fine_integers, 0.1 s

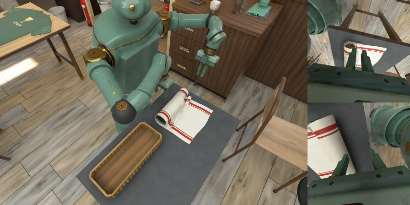R 349 -65 902, 1 1 -100, -100 1 -1, 56. L 450 166 941, 0 -34 -94, 100 1 0, 15. Base. Camera 711 -543 1605, -40 46 -80, 76 65 -1
34874,-6456,90186,-22064,22218,-28,5619,45021,16575,94109,20273,20444,-3539,1461,0,0,0

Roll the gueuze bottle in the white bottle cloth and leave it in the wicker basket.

34873,-6440,88752,-22120,22175,-16,5619,45036,16569,94100,20277,20450,-3532,1461,21,-17,-1
